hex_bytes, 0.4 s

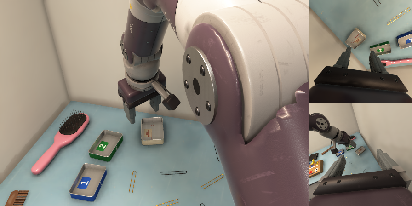R 173 331 567, -75 50 43, 54 9 84, 94. L -54 487 602, -7 95 32, -85 11 -51, 56. Camera 1404, -3 61 79, 100 5 0

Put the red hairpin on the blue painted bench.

8008008008008008000007B86EE8D7800765BA6677
